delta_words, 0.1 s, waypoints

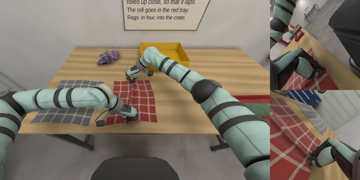R -24 454 424, -3 100 0, -100 -3 0, 0, tips 13 28 105, 18 38 104, 4 38 105. L -18 456 178, 3 100 0, -100 3 0, 0, tips 12 -25 103, 18 -36 103, 4 -35 103. Base. Head 0 42. Camera 468, 0 79 61, 100 0 0

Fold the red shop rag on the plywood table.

R up 12 away 1 tipaway 0t503530487i497483490m500491494 L up 12 tipaway 0t503475490i497515491m500507496 B500500500 E500499
